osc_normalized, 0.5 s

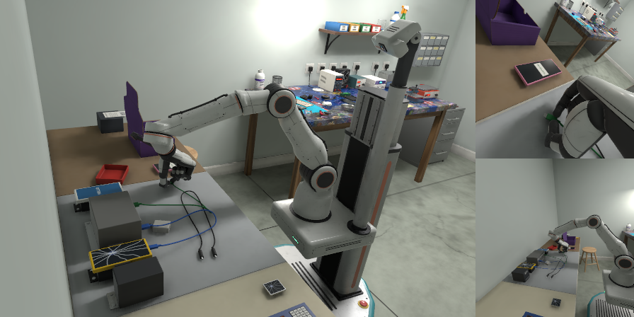R 596 -183 10, 12 -4 -99, -80 -60 -7, 0, tips 25 52 154, 26 81 156, 9 64 89, -14 61 79, -31 59 72. Base. Camera 868 1001 727, -38 -82 -44, -92 38 8

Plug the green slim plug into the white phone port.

[0.069, 0.023, 0.348, 0.001, -0.040, 0.172, 1.00, 0.006, 0.076, -0.037, 0.014, -0.071, -0.041, 0.000, 0.003, 0.001, -0.004, 0.004, -0.001, 0.000, 0.000, 0.000, 0.000, 0.000, 0.000]
